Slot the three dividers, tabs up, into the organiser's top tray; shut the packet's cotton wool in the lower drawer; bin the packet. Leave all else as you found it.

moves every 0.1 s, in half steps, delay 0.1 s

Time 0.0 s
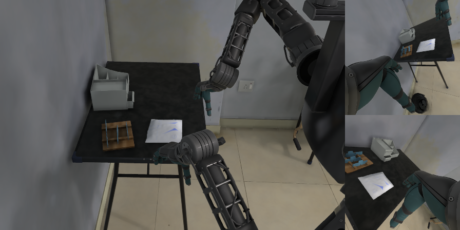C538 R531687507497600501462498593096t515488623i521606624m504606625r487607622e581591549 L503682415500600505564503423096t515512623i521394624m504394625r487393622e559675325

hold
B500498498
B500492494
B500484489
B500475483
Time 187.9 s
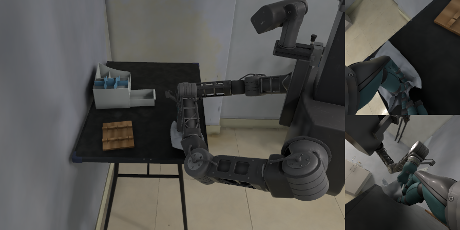C538 R517733535497560420487421440000t515541625i517552626m507545563r490543556e600702566 L513732525504580560507440580000t515463625i521448626m504448626r488448622e527695430

L500500498t500492499m500505499r500505500
Lt500491499
Lt501490496i499506498m501503498
Lt502480492i499512496m501506497
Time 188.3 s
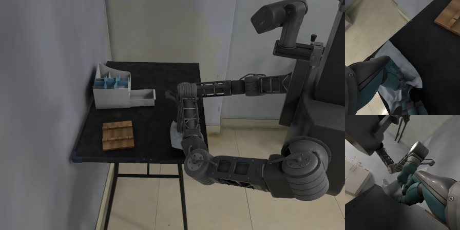C538 R517733535497560420487421440000t515541625i517552626m507545563r490543556e600702566 L513732524504580560507440580000t514461626i521448626m503451626r488453622e526695429

Lt504470486i498519492m501510495
Lt504468485i498519491m501510495
hold
hold
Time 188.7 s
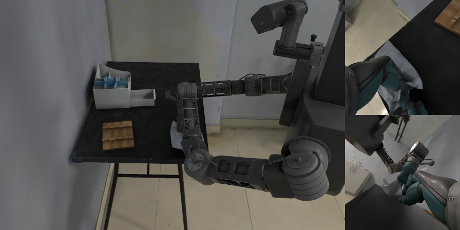C538 R517733535497560420487421440000t515541625i517552626m507545563r490543556e600702566 L513732524504580560507440580000t514461625i521450626m502454625r488453622e526695429

Lt504468485
hold
hold
hold
hold
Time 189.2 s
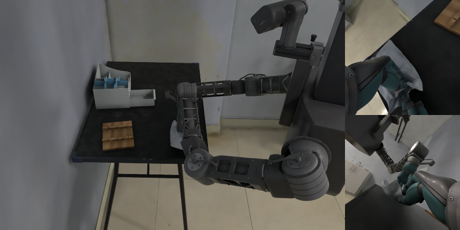C538 R517733535497560420487421440000t515541625i517552626m507545563r490543556e600702566 L513732524504580560507440580000t514460625i521449626m503454625r488453622e526695429

hold
hold
L502490500504500499500
L501480496508500499500e498512488
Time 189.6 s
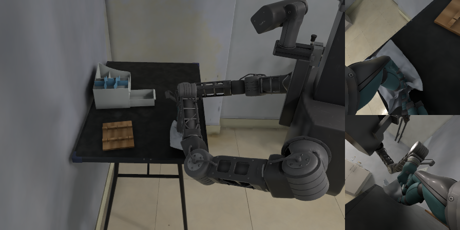C538 R517733535497560420487421440000t515541625i517552626m507545563r490543556e600702566 L513732524504580560507440580000t514460625i521449626m503454625r488453622e526695429

L501474494510500499500e500516486
L503476493512500498500e502518486
L503474495512500498500e502516486
L501474496510500499500e500512488
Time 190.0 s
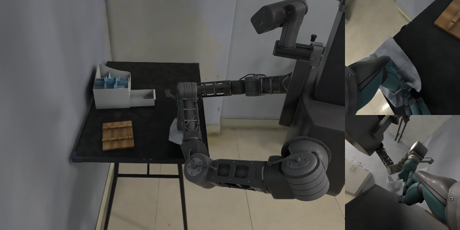C538 R517733535497560420487421440000t515541625i517552626m507545563r490543556e600702567 L513728523505576565506435575000t514460625i521449626m503454625r488453622e526698427

L501474496510500499500e500512488
L501474496510500499500e500510488
L503476495510500499500e502512488
L503476495510500499500e503512490
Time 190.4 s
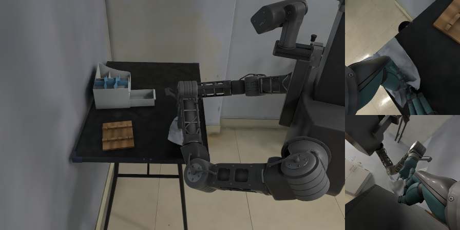C538 R517733535497560420487421440000t515541625i517552626m507545563r490543556e600702567 L514722523506570571505429570000t514460625i521449626m503454625r488453622e526700424

hold
L500494498504500499500
hold
hold
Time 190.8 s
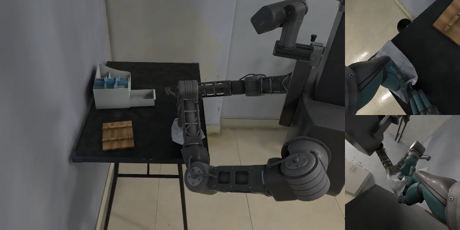C538 R517733535497560420487421440000t515541625i517552626m507545563r490543556e600702567 L514719522506567574505426567000t514460625i521449626m502454625r488453622e527702423

L500500500
hold
hold
R500484498510498499500 L499494494512500500500
R498468498522496497500 L498486488524500499500
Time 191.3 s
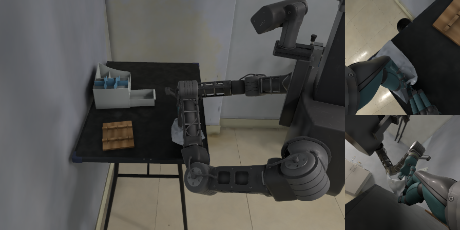C538 R517733535497561421487421440000t515541625i517552626m507545563r490543556e600702567 L514719522506566575505425566000t514460625i521449626m503454625r488453622e527702423

R498458498528496496500 L497484482530500498500
R498460498528496496500 L495484482530500498500
R498460498528496496500 L498486484530500498500
R497462496528494496500 L498486486530500498500
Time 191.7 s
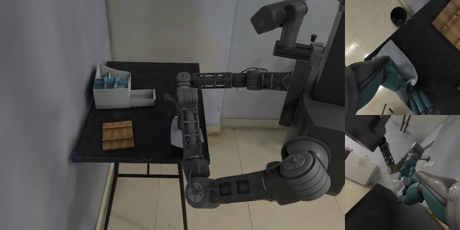C538 R517725535501575434487435425000t515541625i517552626m507545563r490543556e602696571 L513715519507549587504413549000t514460625i521449626m502454625r488453622e528708414

R495462497528496496500 L498486486532500497500
R495460497528496496500 L498486484532500497500
R498460498528496496500 L498486484530500498500
R498460498528494496500 L498486486530500498500e520526455
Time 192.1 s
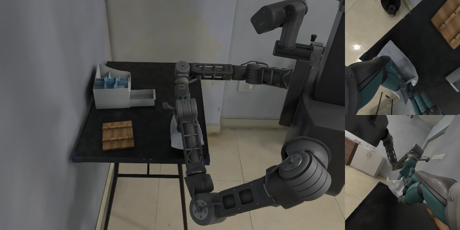C538 R516719535505585448488449415000t515542625i517552626m507545563r490543556e601690574 L513711517508531595502405531000t515460625i521448626m502454625r488453622e531716404

R498462498528494496500 L498486486530500498500
R497464496526496496500 L498486486528500498500
R498478498516498498500 L499492492518500499500
R500492500
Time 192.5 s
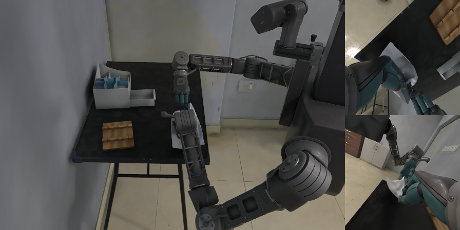C538 R516710535509594468490469406000t515542625i517553626m507545563r490543556e598683575 L513707514508509599501400509000t515460625i521448626m502454625r488453622e536721396

hold
hold
hold
hold
hold
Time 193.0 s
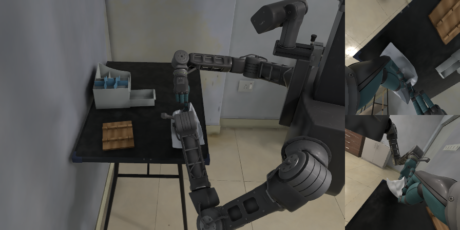C538 R516710535510594468490469405000t515542625i517553626m507545563r490543556e597682575 L513707514508507599501400507000t515460625i521448626m502454625r488453622e537722395

R500498500t504529486
R500494500t503520491i504479490m500500502r500499502
R500488502t501503497i500496497m500499506r500498506
R499480504t501491499i499508499m500497509r500499507e499484504
R496462503506496497500t501489500i499510500m500499509r500500507
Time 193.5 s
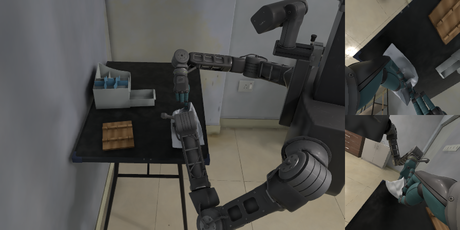C538 R516708535510594468490469405000t514541624i516553625m507544567r490541560e597682575 L513707514508507599501400507000t515460625i521448626m502454625r488453622e537722395

R492448499511494492500t501488501i499511500m500499504r500499505
R488446490516490488500t500495500i499506500m500501502
R485454482520486485500t500499500i500501500
R487464482518486487500t500501500
